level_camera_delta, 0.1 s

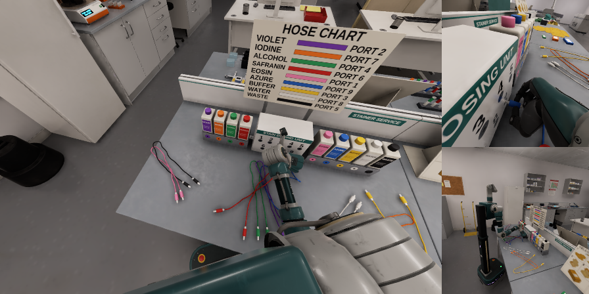R 326 664 373, 13 88 46, 96 0 -27, 1, tips 16 36 106, 19 58 108, 7 45 62, -10 43 55, -22 42 50. Base. Head -15 56. Camera 1513, 0 83 56, 100 0 0

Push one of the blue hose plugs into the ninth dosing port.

R500500500500500500499t504517490i503482488m500500500r500500500l500500500 B500500500
